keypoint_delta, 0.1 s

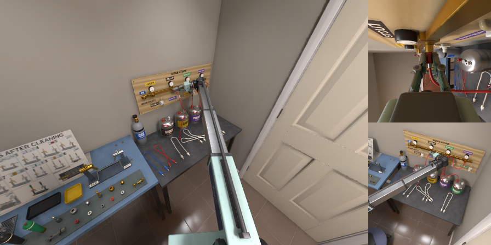R -77 443 1020, -96 26 -12, 23 95 20, 14. Head -4 38. Camera 865, 0 62 79, 100 0 0

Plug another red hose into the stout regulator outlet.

R500500500495480496505520504 E499500
